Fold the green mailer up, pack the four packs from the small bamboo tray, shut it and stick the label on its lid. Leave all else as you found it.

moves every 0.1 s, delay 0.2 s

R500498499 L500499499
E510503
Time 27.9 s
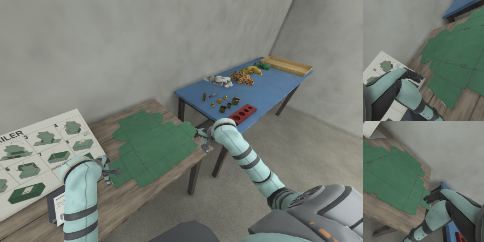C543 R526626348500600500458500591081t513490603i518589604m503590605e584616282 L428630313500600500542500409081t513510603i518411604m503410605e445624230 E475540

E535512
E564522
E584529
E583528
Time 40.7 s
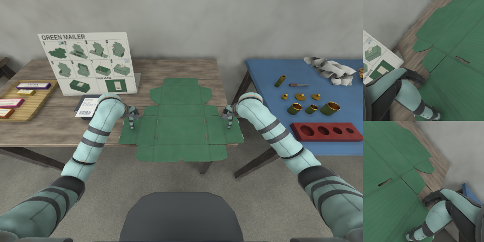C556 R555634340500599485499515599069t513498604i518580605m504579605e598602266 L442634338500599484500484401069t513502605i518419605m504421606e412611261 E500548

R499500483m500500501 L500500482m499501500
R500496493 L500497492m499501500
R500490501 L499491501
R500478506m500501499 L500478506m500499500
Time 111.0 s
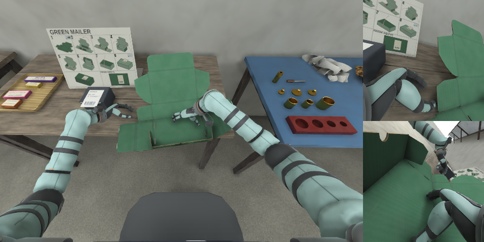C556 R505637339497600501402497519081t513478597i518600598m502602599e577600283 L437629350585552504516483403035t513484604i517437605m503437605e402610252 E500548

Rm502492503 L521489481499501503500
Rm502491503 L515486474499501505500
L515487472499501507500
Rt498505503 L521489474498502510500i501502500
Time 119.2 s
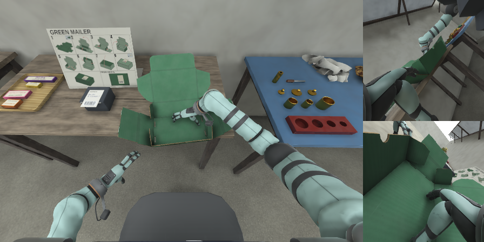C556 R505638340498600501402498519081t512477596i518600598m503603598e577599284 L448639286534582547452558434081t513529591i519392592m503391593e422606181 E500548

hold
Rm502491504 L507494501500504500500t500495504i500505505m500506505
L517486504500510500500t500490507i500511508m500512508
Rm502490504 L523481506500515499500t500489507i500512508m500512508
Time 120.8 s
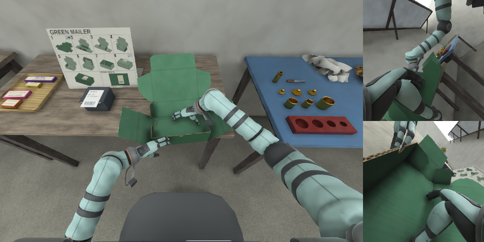C556 R505637341498600501402498520081t515478597i518600598m506599599e576599284 L480630304548581534433559454063t513502605i518426605m504427605e422620212 E500548

R503503518499506499500t499504502m498494502 L494499524500505500500t500495500
R503503515499505499500t498503501m498496502 L495499521500504500500i500504500m499501500e494499526
R502503511500504499500t497503501m497497502 L496499516500503500500t500486500i500510500m499504500e497499520
R502492507500503499500t496502501 L495496499500502500500t500499500i500500501m499499500e494498503
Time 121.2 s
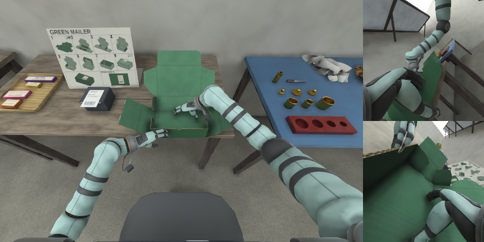C556 R506637349497600500404497528081t517480598i518600598m506596600e574597286 L478630314551581530430559460057t513496605i518426605m504428605e415620225 E500548

R502476503m497498501 L492492478i500497500e490496482
R500473499t498499500m499503499 L493491476e492496479
R500485497t500497499m500506497 L497494487500500500500e497498491
Rm501506497
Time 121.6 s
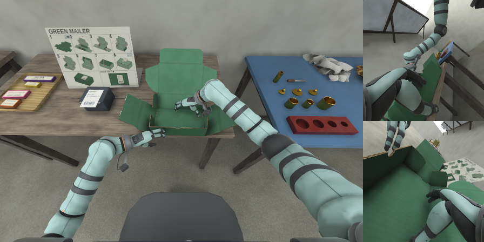C556 R506631351498600501405498532081t513481599i518600598m503594602e574594287 L475628310552581528429559462052t513493605i518428606m503428605e412619224 E500548

hold
Rt500499499
L500499499
L500499498
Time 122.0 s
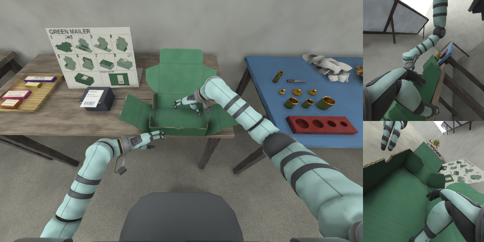C556 R506629351498600501405498532081t513479598i518600598m503600599e575593289 L474627309552581528429559462055t513494605i518427605m503427605e411618222 E500548

R501498497 L500499498
L500499498
hold
hold
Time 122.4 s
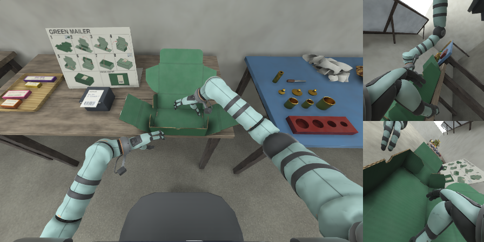C556 R506629350498600501405498532081t513479597i518600598m503601599e575593289 L474627309552581528429559462055t513494605i518427605m503427605e411618222 E500548

R509480501495496500500t500503501i500496502m500497502
R518461502491493500500t500509505i500490506m500491506
R524457504489491500500t500511506i500488507m500488506
R528461507488490499500t500509505i500488506m500488505
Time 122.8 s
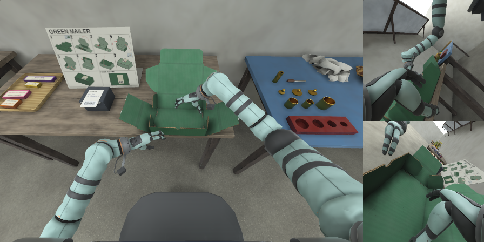C556 R509623351498600496404499528081t513480598i518598599m503599599e576591290 L474627308552581528429559462055t513494605i518427605m503427605e411618222 E500548

R533470513487490499500t500506503i500487503m500488502
R536483517487491499500t500507502i500489501m500490501
R527499515491493500500t500511501i500489500m500488500
R516513510495496500500i500490500m500488500
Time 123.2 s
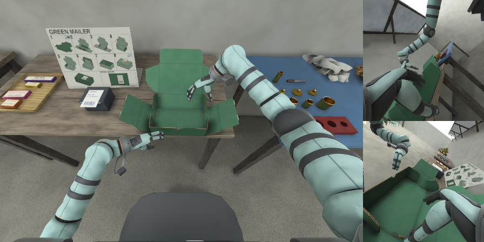C556 R522609355501597477401504513081t513490603i517583606m503585605e577577298 L474627308552581528429559462055t513494605i518427605m503427605e411618222 E500548

R508519505t500510500i500489500m500488500
R503518502t500512500i500489500m500488500
R501515501t500513500i500496500m500495500
R501512500t500511500i500496500m500495500
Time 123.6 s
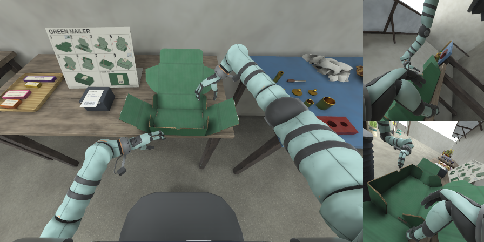C556 R529615359502595470400504508056t513502604i517570606m504571605e569570302 L474627308552581528429559462055t513494605i518427605m503427605e411618221 E500548

R500506499t500509499i500492499m500496499
R500501499t499500500i500498500m500498500
Rt500502500i500498500m500499500
Ri500502500
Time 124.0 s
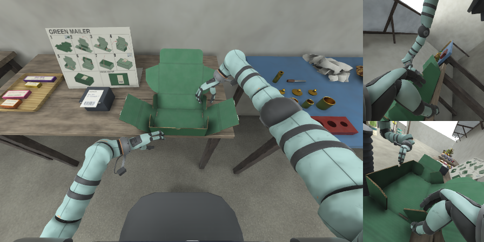C556 R529620360502595470400505508036t513515604i517562605m504564605e566570303 L474627308552581528429559462055t513494605i518427605m503427605e411618222 E500548

Rt500501500
hold
hold
R501498497
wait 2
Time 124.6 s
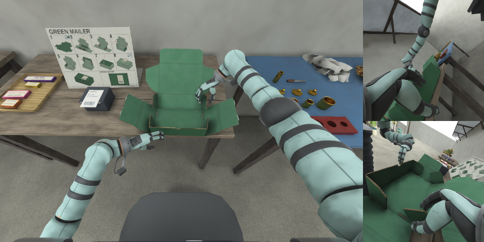C556 R529620360502595470400505508036t513515604i517563605m504564605e566570303 L474627308552581528429559462055t513494605i518427605m503427605e411618222 E500548

hold
Rt500505500i500495500m500495500
hold
Rm500495500
Rt500504500i500496500m500495500
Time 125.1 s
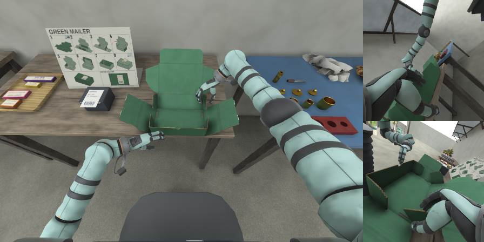C556 R529620359502595470400505508032t513517604i517561605m504562605e567571303 L474627308552581528429559462055t513494605i518427605m503427605e411618222 E500548

Rt500504500i500496500m500495500
Rt500504500i500496500m500495500
Rt500504500i500495500m500495500
Rt500504500i500495500m500495500
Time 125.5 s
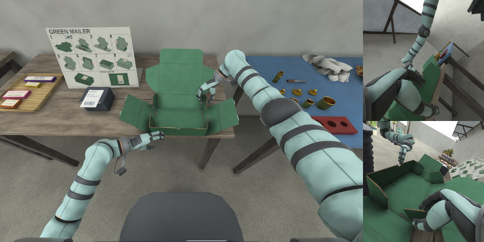C556 R529620359502595470400505508022t513521604i517556605m504555605e567571303 L474627308552581528429559462055t513494605i518427605m503427605e411618222 E500548

Rt500504500i500495500m500495500
Rt500504500i500495500m500495500
Rt500504500i500495500m500495500
Rt500504500i500495500m500495500
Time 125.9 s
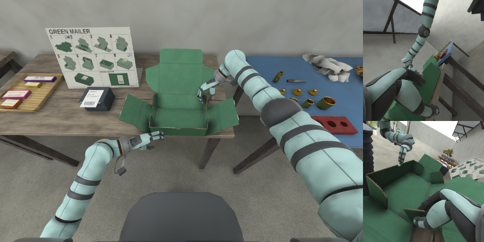C556 R529620359502595470400505508012t513526604i517550605m504550605e567571303 L474627308552581528429559462055t513494605i518427605m503427605e411618222 E500548

Rt500505500i500495500m500495500
Rt500505500i500495500m500496500
Rt500504499i500497499m500498499
Rt501514495i499492496m500495497
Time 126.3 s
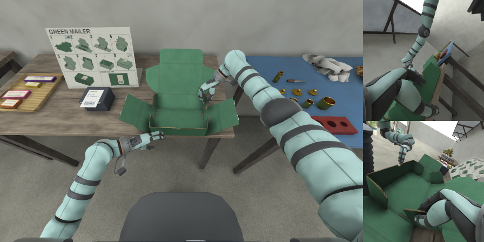C556 R529620359502595470400505508003t513530605i517545606m504545606e567571303 L474627308552581528429559462055t513494605i518427605m503427605e411618222 E500548

Rt502522489i499486492m500492494
Rt503525487i499487491m501491494
Rt504526488i499486492m501489495
Ri499484492
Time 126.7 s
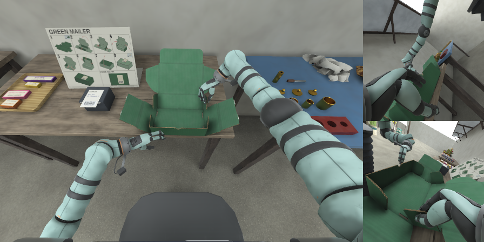C556 R529620359502595470400505508000t512532604i517541605m503544605e567571303 L474627308552581528429559462055t513494605i518427605m503427605e411618222 E500548

hold
hold
hold
hold
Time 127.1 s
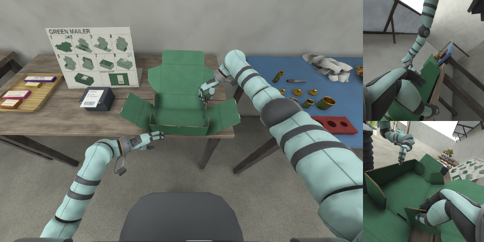C556 R529620359502595470400505508000t513533604i518542605m503543606e567571303 L474627308552581528429559462055t513494605i518427605m503427605e411618222 E500548

R499500492508500500500
R497501484515500499500
R499502481516500499500
R499503484516500500500
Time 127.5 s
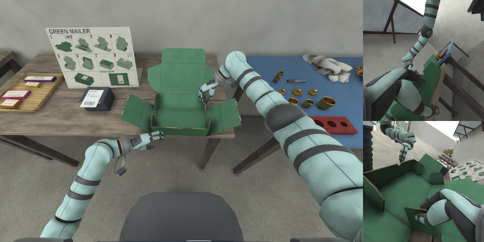C556 R529620358503598478400505508000t514533604i518542605m503542605e571574300 L474627308552581528429559462055t513494605i518427605m503427605e411618221 E500548

R498504487517500501500
R497505488517500500500
R498506488517500500500
R499507489516500500500
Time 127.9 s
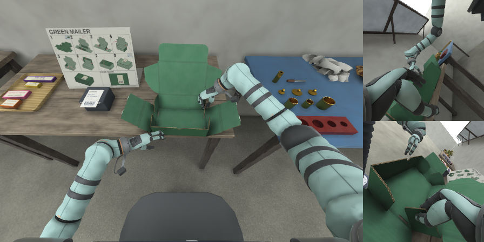C556 R527622353504600504400503509000t514533604i518542605m503542605e585586291 L474627309552581528429559462055t513494605i518427605m503427605e411618222 E500548

R499507489516499500500t501525488i498483491
R499508490517499500500e505522475
R499509491517500499500e503523474
R499509491516500499500e502520475
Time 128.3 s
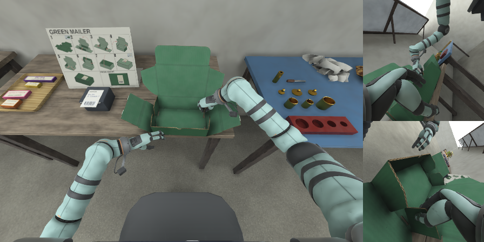C556 R527625349504595530400501509000t514533604i518543605m503542605e591594281 L474627309552581528429559462055t513494605i518427605m503427605e411618222 E500548

R500508494510500500500
R500506497504500500500
R500504499502500500500
hold
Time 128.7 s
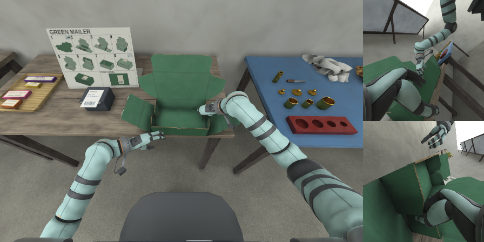C556 R526628347505588548400500510000t514533604i518542605m503542605e592602271 L474627309552581528429559462055t513494605i518427605m503427605e411618222 E500548

hold
L505502503500501500500
L510504507500502500500
L510504510500502500500
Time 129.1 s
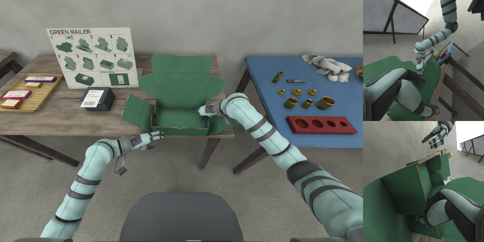C556 R526628347504587549400500510000t513533604i518542605m503541605e592603270 L474627309552581528429559462055t513494605i518427605m503427605e411618223 E500548

L508503512500502500500
L506501513
R500503500500500500500 L505499513
R500504499507500499500 L503498508
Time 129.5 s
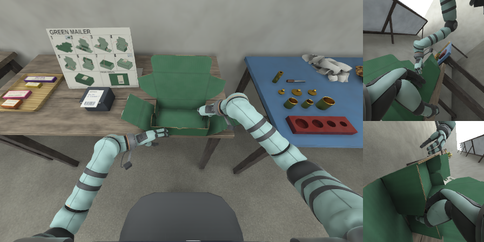C556 R526628347504587549400500510000t513533604i518542605m503541605e592603270 L479630314553581526428559464055t513494605i518427605m503427605e413619228 E500548

R500504498515500498500
R501504497518500498500
R501505498519500498500
R500505498519500498500 Lm500498501
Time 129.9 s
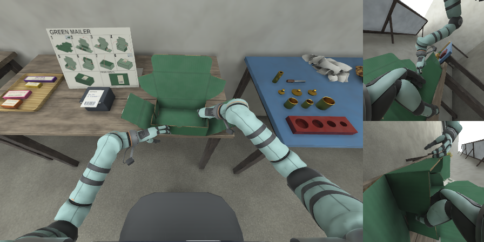C556 R526628347506578562400500510000t513533604i518542605m503542605e592606266 L480630317553581526428559464054t513494605i518427605m503428605e414619232 E500548

R500504498518500498500 L499497498
R500504499511500499500 L495484490e495499493
R501503500504500499500t501525488m502490494 L492469483500498500500
L494460492501495500500m500501499
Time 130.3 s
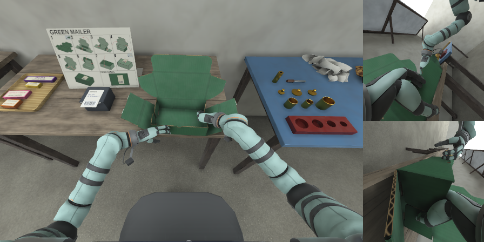C556 R526628346507559580400499509000t513533604i518542605m503542605e591611256 L479628316553581526428559464055t513495605i518427605m503426606e414619232 E500548

L497459507501493499500
L492468521501491498500e501499517
Rm503489493 L483479530501490498500e502499518
L478488533501491498500e500498517
